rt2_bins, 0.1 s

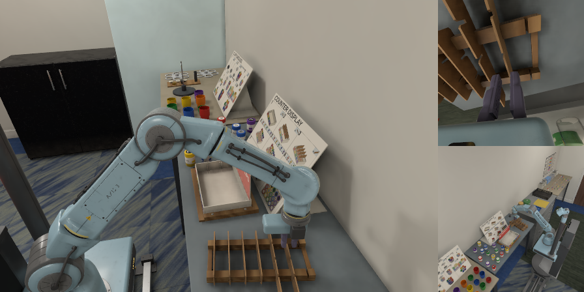R 637 -21 78, 0 -1 -100, 98 -17 0, 15. Base. Camera 384 -496 694, 13 84 -52, 98 -17 -4

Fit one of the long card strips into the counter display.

0 128 128 122 128 128 128 202 128 128 128
